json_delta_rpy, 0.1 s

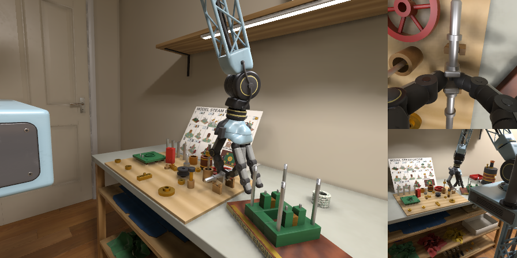R 646 -32 875, 1 12 -99, -6 -99 -12, 8, tips 0 -19 175, 30 104 173, 0 12 177, -30 104 173. Camera 132 -349 1096, 73 66 -15, 68 -74 5

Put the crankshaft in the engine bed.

{"arm": {"grip": 0.00, "thumb": {"thumb_x": 0.0, "thumb_y": 1.2, "thumb_z": -1.0}, "middle": {"middle_x": 0.0, "middle_y": -1.5, "middle_z": -1.3}}}
